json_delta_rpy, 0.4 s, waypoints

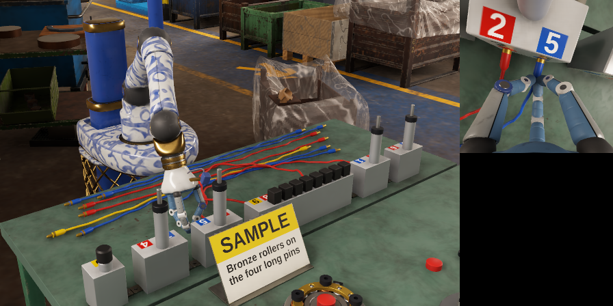R 669 -213 57, 36 -1 -93, -23 -97 -8, 0, tips 0 -10 147, 6 4 148, -3 5 143. Base. Camera 1653 -838 764, -73 56 -40, 61 79 -1

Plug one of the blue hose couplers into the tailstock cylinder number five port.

{"arm": {"position": {"x": 3.3, "y": 1.2, "z": 0.5}, "rotation": {"roll": 0.0, "pitch": -0.8, "yaw": 0.1}, "grip": 0.45, "thumb": {"thumb_x": 0.0, "thumb_y": 42.7, "thumb_z": -38.6}, "index": {"index_x": -44.9, "index_y": -27.2, "index_z": -65.8}, "middle": {"middle_x": 39.0, "middle_y": -26.1, "middle_z": -52.9}}, "base": {"forward": 0.1, "left": 0.0, "turn_left": 0.0}}
